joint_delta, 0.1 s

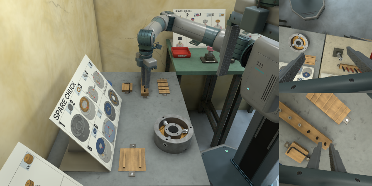R joints 105 59 -97 113 -81 92 -138, 541 -338 64, 0 0 -100, -21 98 0, 22. L joints 145 32 -110 83 133 -107 49, 527 220 414, 0 0 -100, 0 100 0, 128. Torso joints 596. Base. Camera 846 473 648, -25 -76 -59, -95 32 0

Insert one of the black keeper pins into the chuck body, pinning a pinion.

R496500499499497497499500 B500500500
